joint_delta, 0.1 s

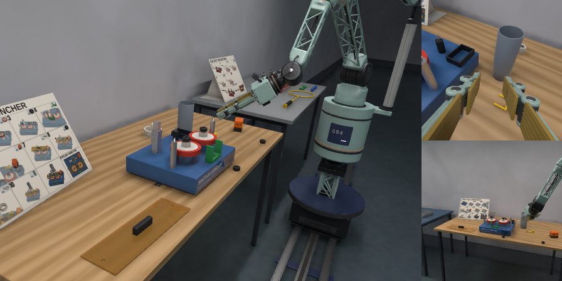R joints 17 43 111 -109 40 -30, 827 -464 155, 31 -74 -60, -92 -38 -1, 46. Torso joints 39. Base. Camera 2154 93 570, -85 -39 -36, -45 89 9

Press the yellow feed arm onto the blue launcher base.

R528521568347542631500 B500500500
